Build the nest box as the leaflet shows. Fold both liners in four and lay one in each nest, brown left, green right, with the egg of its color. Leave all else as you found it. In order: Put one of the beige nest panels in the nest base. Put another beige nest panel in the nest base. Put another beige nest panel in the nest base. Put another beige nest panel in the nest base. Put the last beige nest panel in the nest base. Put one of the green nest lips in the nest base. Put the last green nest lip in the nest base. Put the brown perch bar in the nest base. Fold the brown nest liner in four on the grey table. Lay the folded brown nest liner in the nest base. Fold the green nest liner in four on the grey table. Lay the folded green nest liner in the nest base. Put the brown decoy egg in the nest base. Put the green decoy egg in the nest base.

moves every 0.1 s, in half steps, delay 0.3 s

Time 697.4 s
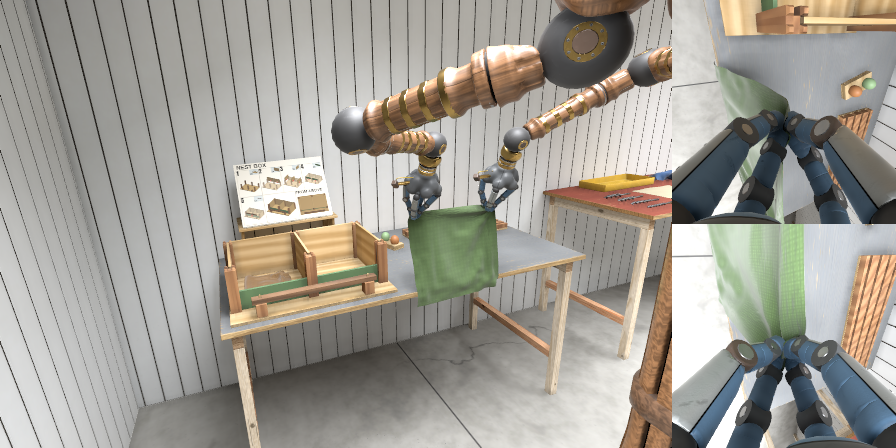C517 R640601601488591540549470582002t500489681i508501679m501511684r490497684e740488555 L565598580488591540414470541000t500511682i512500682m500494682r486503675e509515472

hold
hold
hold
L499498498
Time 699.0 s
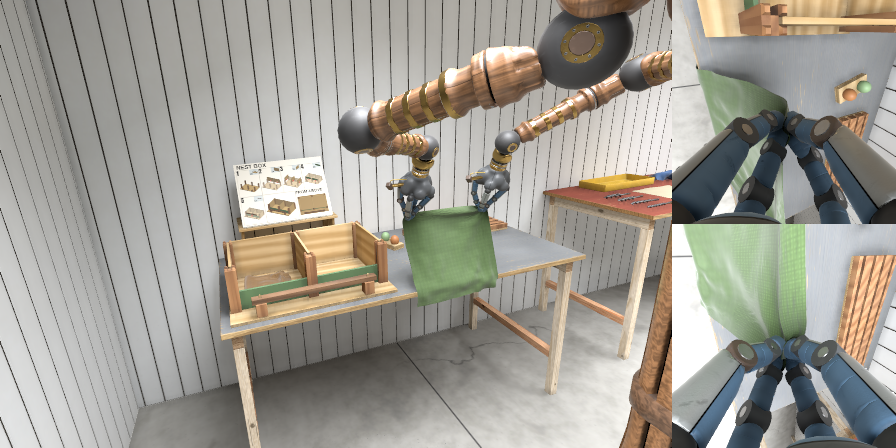C517 R637604611488591540549470582002t500489681i508501679m501511684r490497684e735490556 L562602590488591540414470541000t500511682i512500682m500494682r486503675e513515477

R492520523 L493522520
R495524519 L493524518
R494526518e477522501 L494526518
R494526518e470522502 L496526517
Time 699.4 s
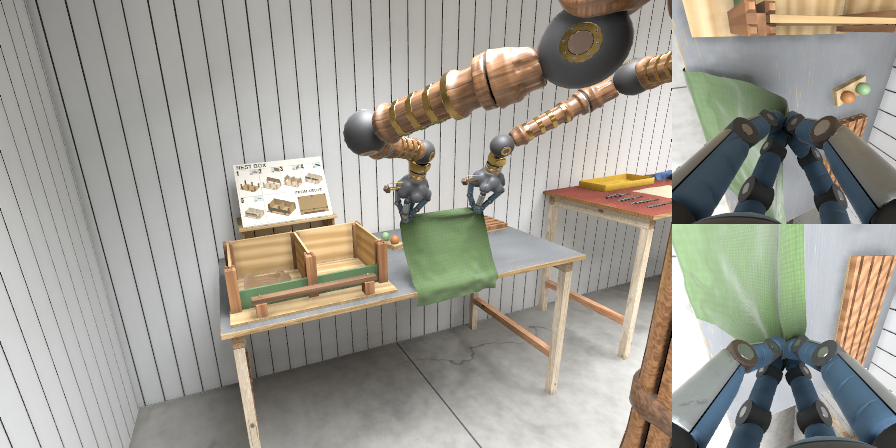C517 R635608617488591540549470582002t500489681i508501679m501511684r490497684e731493557 L560606596488591540414470541000t500511682i512500682m500494682r486503675e516517480

R496526517 L494526518
R498526516 L494524516
R495528515 L497528514
R495526515 L495526515
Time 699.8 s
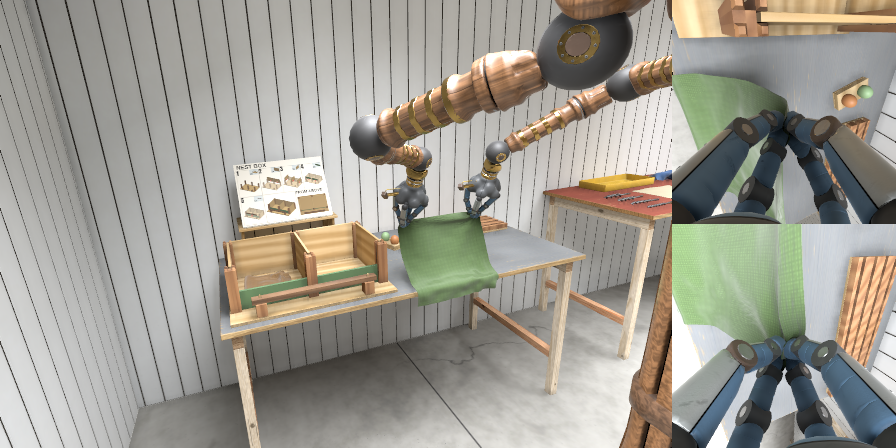C517 R634614622488591540549470582002t500490681i508501679m501511684r490497684e727497557 L558612600488591540414470541000t500511682i512500682m500494682r486503675e519520482

R495528515 L495526515
R497526514e471524499 L495526515
R497528512e471524497 L495526513e525512518
R497526512e472528496 L496526510e525510518
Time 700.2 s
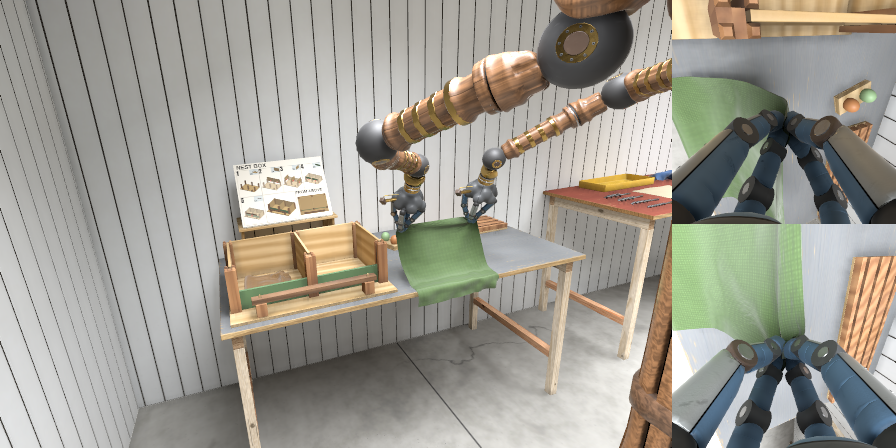C517 R633621625488591540549470582002t500489681i508501679m501511684r490497684e723503557 L557619604488591540414470541000t500511682i512500682m500494682r486503675e523523485

R497526512e472530495 L498526512
R498526510e472530495 L498528510
R498524510e474528494 L496522510
R499520509e476526495 L497518508
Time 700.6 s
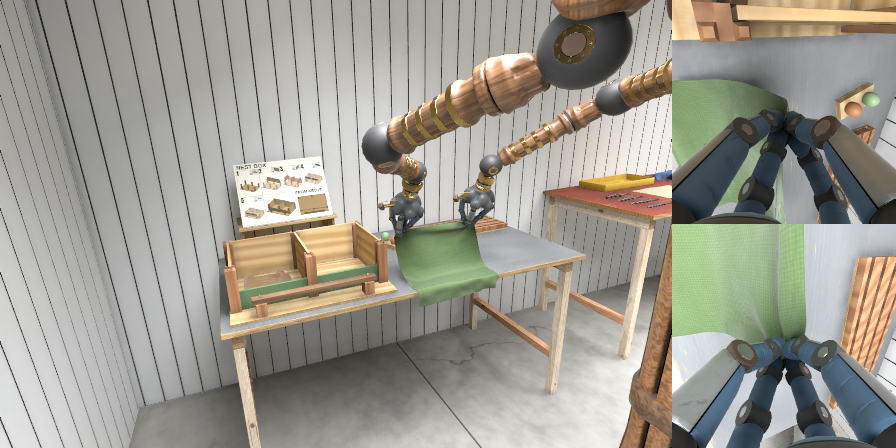C517 R631628629488591540549470582002t500489681i508501679m501511684r490497684e718509556 L556626608488591540414470541000t500511682i512500682m500494682r486503675e528526488

R498514505e478522494 L498514505
R499510503e481518495 L499510503
R500504500 L500504500
hold
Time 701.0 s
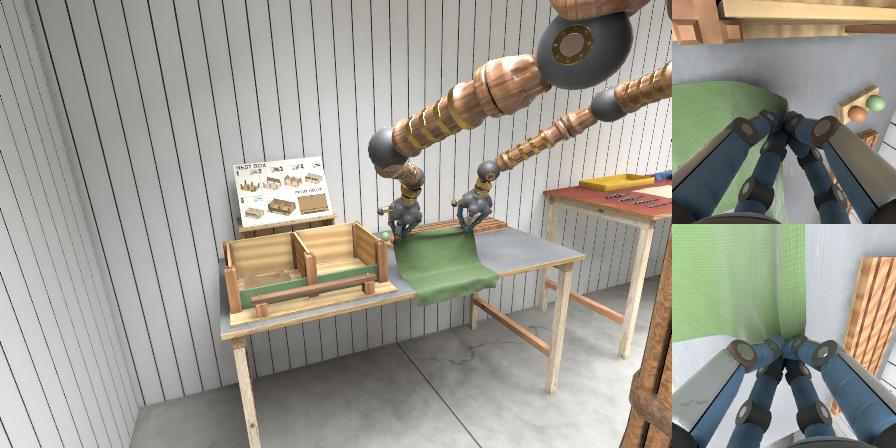C517 R631633631488591540549470582002t500489681i508501679m501511684r490497684e715512555 L555630611488591540414470541000t500511682i512500682m500494682r486503675e531528489

R501498497
R502498499
hold
hold
hold
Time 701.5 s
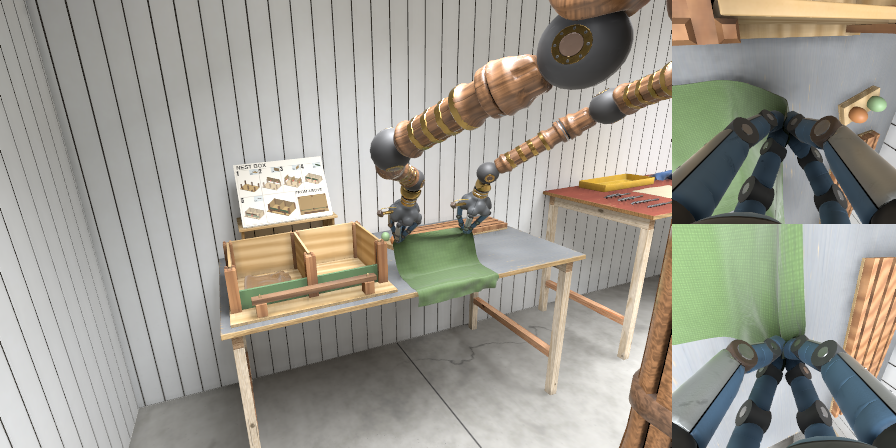C517 R631634632488591541549470582002t500489681i508501679m501511684r490497684e714514555 L555632611488591540414470541000t500511682i512500682m500494682r486503675e533529490

L501498497
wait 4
R502498495 L500498496
R503500492 L503500492
R504502490 L505502487
R506504484 L507506480
R509506479 L507508475
R511508474 L510508472
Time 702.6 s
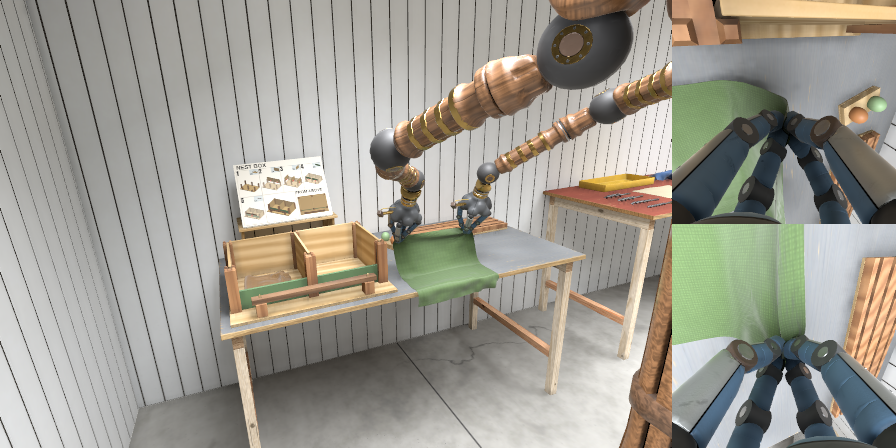C517 R631634632488591541549470582002t500489681i508501679m501511684r490497684e714514555 L555632611488591540414470541000t500511682i512500682m500494682r486503675e532529490

R512512471 L511510469
R514514470e504508498 L512512467
R513514469e504506498 L512514467
R513512469e507510497 L513516464
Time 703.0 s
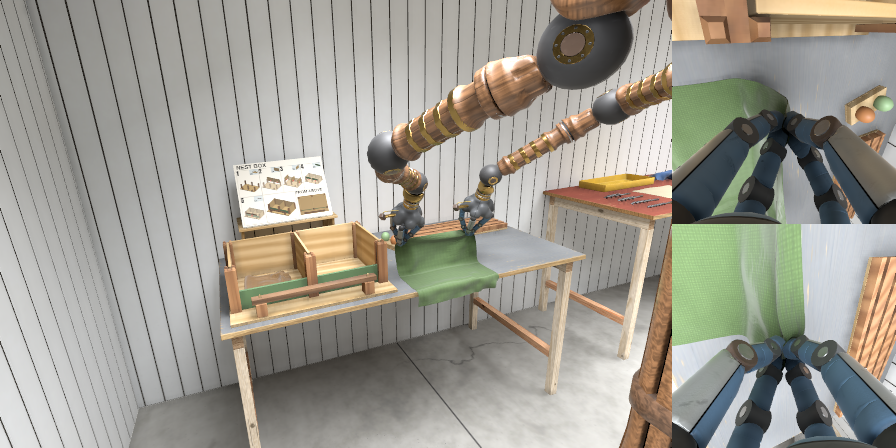C517 R632636628488590541549470582002t500489681i508501679m501511684r490497684e717514555 L557634606487591540414470541000t500511682i512500682m500494682r486503675e530531487

R512514467e507512495 L513514464
R514516466e507514495 L513514464
R514516466e507516495 L513516464
R512516467e507514495 L512516462
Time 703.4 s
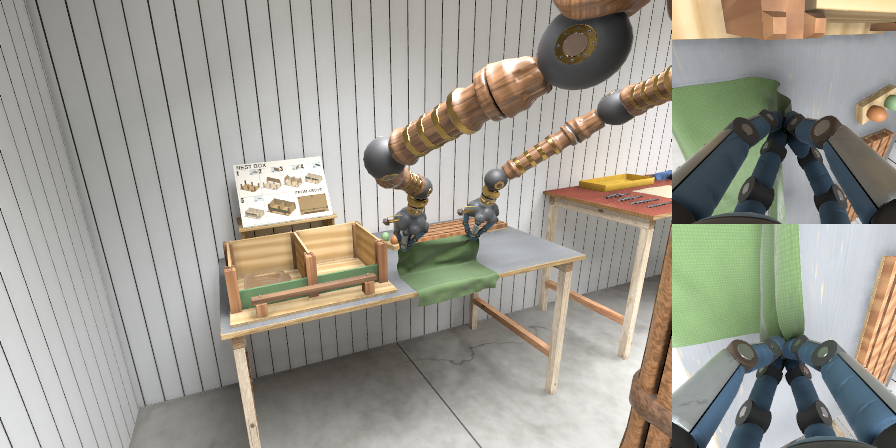C517 R635639622488590541549470582002t500489681i508501679m501511684r490497684e721515554 L560637599487591540414470541000t500511682i512500682m500494682r486503675e527533483

R513516469 L510514463
R513516469 L513516464
R512516467 L513518464
R513518469 L512518467
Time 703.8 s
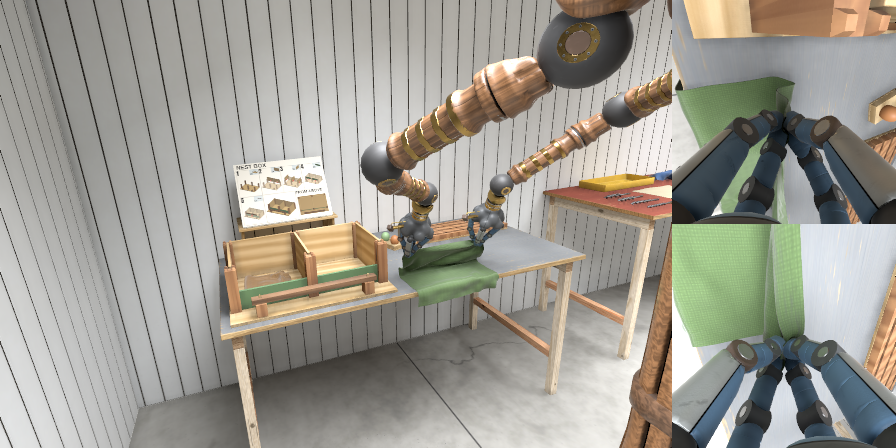C517 R637643615488590541549470582002t500489681i508501679m501511684r490497684e724517553 L562641592487591540414470541000t500511682i512500682m500494682r486503675e525536478

R514518470e503512497 L512518467
R512518471 L508520468
R510518472 L509520470
R510520472 L510520472
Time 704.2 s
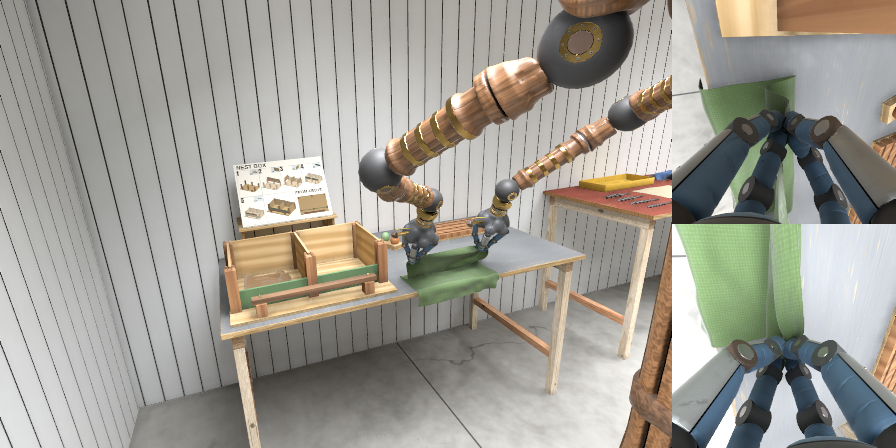C517 R640647608488591541549470582002t500489681i508501679m501511684r490497684e728521552 L565645584488591541414470541000t500511682i512500682m500494682r486503675e524539474

R511520474 L510520472e503510492
R511518474 L510520472e503510492
R511518474 L508520473e503512492
R510520472 L508522473
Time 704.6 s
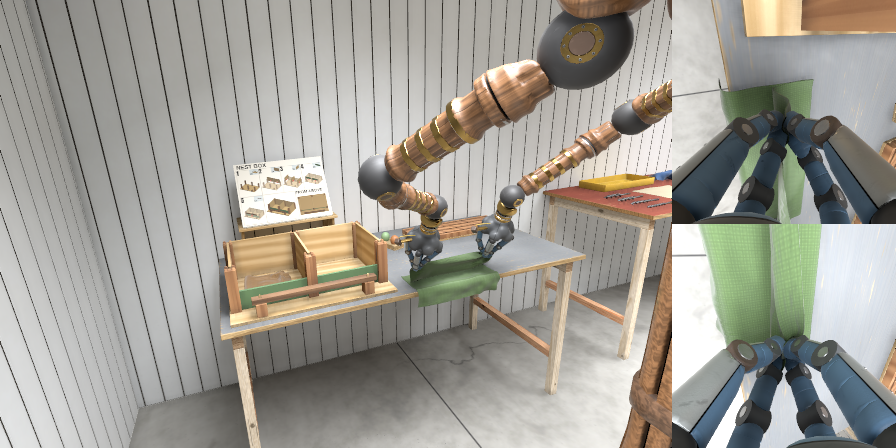C517 R642651602488591541549470582002t500489681i508501679m501511684r490497684e730524550 L567650578488591540414470541000t500511682i512500682m500494682r486503675e523543470

R509518475 L508520473
R509516479e496512495 L508520473
R509516479 L507518475
R508518477 L506518478
